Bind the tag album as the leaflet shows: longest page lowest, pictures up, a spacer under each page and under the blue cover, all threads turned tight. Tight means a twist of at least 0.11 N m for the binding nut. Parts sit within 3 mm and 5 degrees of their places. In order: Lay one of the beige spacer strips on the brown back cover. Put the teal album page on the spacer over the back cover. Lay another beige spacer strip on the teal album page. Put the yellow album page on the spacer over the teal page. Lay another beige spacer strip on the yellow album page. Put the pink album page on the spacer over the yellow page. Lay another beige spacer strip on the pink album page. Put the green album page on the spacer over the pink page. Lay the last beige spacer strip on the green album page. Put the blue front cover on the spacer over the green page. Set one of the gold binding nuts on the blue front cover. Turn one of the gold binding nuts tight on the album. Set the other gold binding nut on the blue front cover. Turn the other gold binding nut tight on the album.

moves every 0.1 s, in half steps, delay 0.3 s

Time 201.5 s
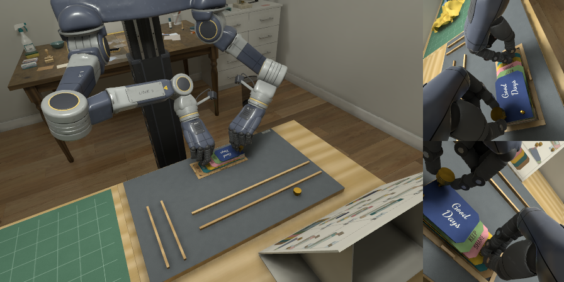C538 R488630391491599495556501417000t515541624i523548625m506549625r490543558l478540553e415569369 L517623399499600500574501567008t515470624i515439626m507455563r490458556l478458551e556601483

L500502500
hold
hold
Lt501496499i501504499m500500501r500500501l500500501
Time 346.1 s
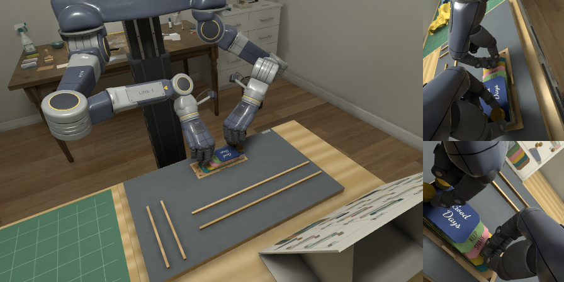C538 R488630391491599495556501417000t514541624i523548624m506549625r490543558l479541552e415569369 L514625406500600499574501567008t515470624i516439626m507455569r490459562l479459555e559598491

Lt496487497i504512496
Lt497486498i503512497
Li502512497
L499500498t500486498i501512497
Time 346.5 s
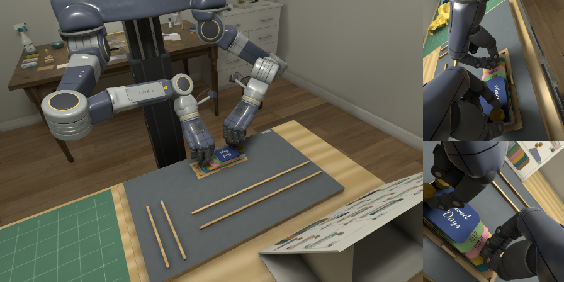C538 R488630391491599495556501417000t514541624i523548624m506549625r490543558l479541552e415569369 L514625406500600499574501567007t511469624i520440626m507455569r490459562l479459555e559598491

Lt496497500i503502500
Lt495500500i504499500
Lt495501500i504497500
Lt499503500i501496500
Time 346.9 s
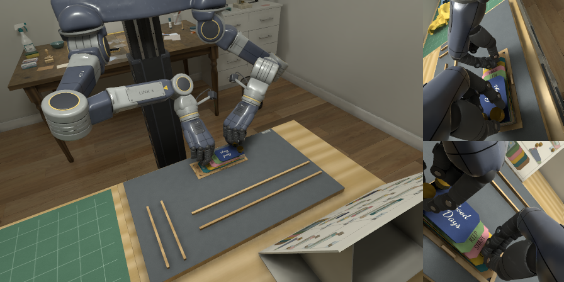C538 R488630391491599495556501417000t514541624i523548624m506549625r490543558l479541552e415569369 L514625406500600499574501567002t504466625i526444626m507455569r490459562l479459555e559598491

Lt506506499i494493500
Lt513507499i488493500
Lt514506499i487495500
Lt510501500i493500500
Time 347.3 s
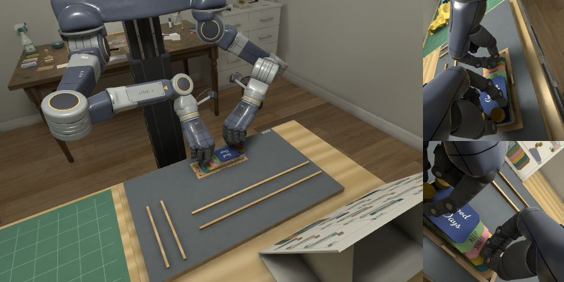C538 R488630391491599495556501417000t514541624i523548624m506549625r490543558l479541552e415569369 L514625406500600499574501567005t500468625i529440626m507455569r490459562l479459555e559598491

Lt505494499i498507499
Lt502489498i501512498
Lt500488498i501512498
Lt497490498i501511497
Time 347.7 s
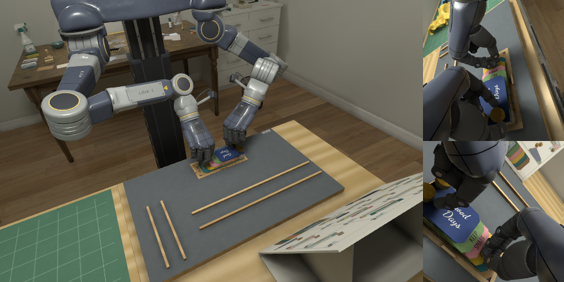C538 R488630391491599495556501417000t514541624i523548624m506549625r490543558l479541552e415569369 L514625406500600499574501567014t515473624i516434626m507455569r490459562l479459555e559598491

Lt497490498i502511497
Lt496489497i503511496
Lt496488497i504511496
Lt496487498i504512497
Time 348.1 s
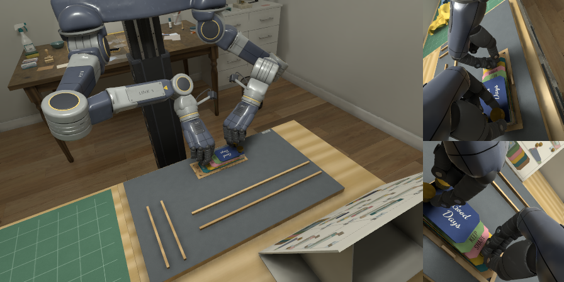C538 R488630391491599495556501417000t514541624i523548624m506549625r490543558l479541552e415569369 L514625406500600499574501567008t515470624i515439626m507455569r490459562l479459555e559598491

Lt497487498i504512497
Lt498486498i503512497
Lt500486498i502513497
hold
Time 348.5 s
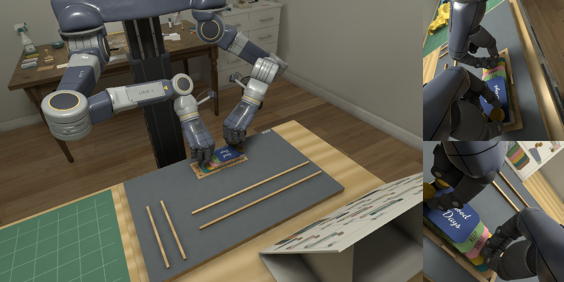C538 R488630391491599495556501417000t514541624i523548624m506549625r490543558l479541552e415569369 L514625406500600499574501567007t510469624i520440626m507455569r490459562l479459555e559598491

Lt496499500i503500500
Lt495501499i504497499
Lt497503499i503495499
Lt503506500i498493500
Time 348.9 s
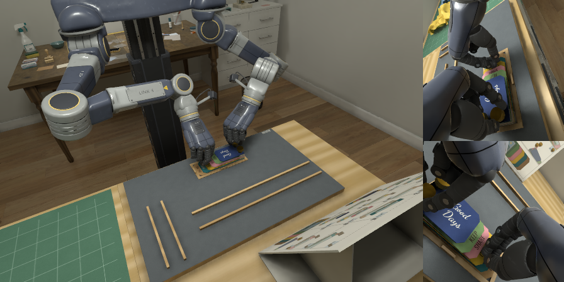C538 R488630391491599495556501417000t514541624i523548624m506549625r490543558l479541552e415569369 L514625406500600499574501567000t504465625i527445626m507455569r490459562l479459555e559598491

Lt510508500i490492500
Lt514506500i486494500
Lt512502499i490498500
Lt506496499i495504500
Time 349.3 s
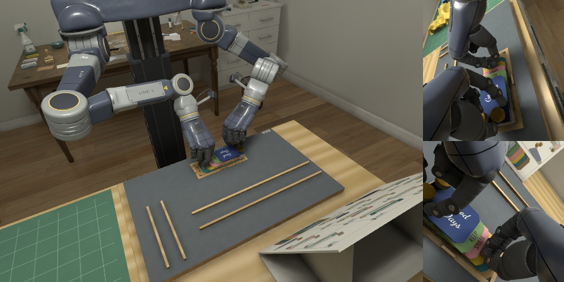C538 R488630391491599495556501417000t514541624i523548624m506549625r490543558l479541552e415569369 L514625406500600499574501567008t503470624i528438626m507455569r490459562l479459555e559598491

Lt502491499i500510499
Lt501488498i502513498
Lt498490498i502511497
Lt497490498
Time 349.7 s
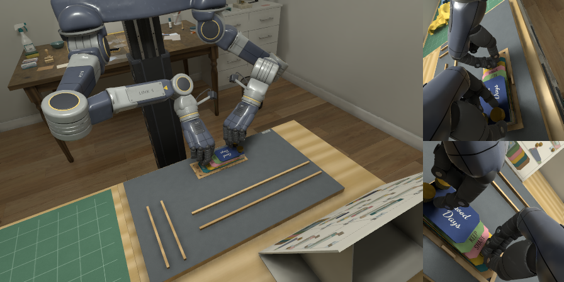C538 R488630391491599495556501417000t514541624i523548624m506549625r490543558l479541552e415569369 L514625406500600499574501567011t516471624i515436626m507455569r490459562l479459555e559598491

Li502511497
Lt496489498i503511497
Lt496488498i504511497
Lt496487498i504512497
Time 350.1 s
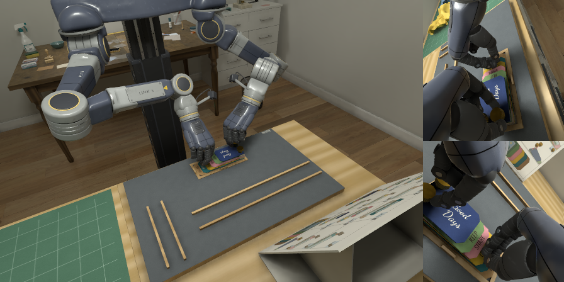C538 R488630391491599495556501417000t514541624i523548624m506549625r490543558l479541552e415569369 L514625406500600499574501567008t514470624i516439626m507455569r490459562l479459555e559598491

Lt498486497i504513496
Lt499486498i502513497
hold
Lt497498500i502501500
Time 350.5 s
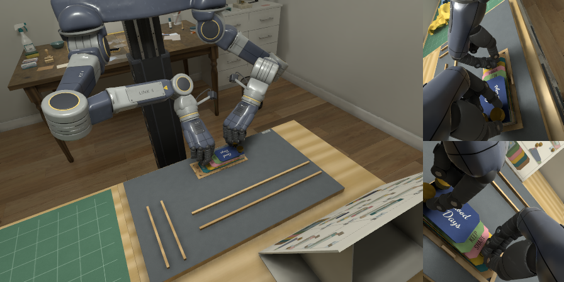C538 R488630391491599495556501417000t514541624i523548624m506549625r490543558l479541552e415569369 L514625406500600499574501567005t508468625i522441626m507455569r490459562l479459555e559598491

Lt495501500i504498500
Lt496502500i504497500
Lt501504500i500495500
Lt508507500i493493500
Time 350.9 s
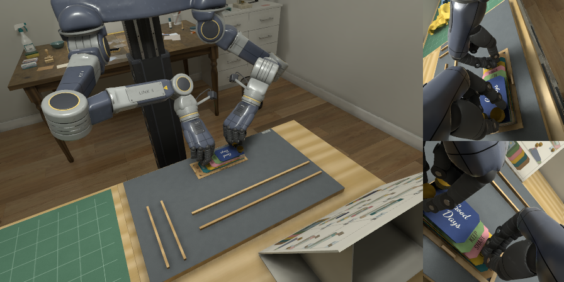C538 R488630391491599495556501417000t514541624i523548624m506549625r490543558l479541552e415569369 L514625406500600499574501567001t502465625i527444626m507455569r490459562l479459555e559598491

Lt513507500i487493500
Lt513505499i488495500
Lt508500499i493501499
Lt504493498i499508498
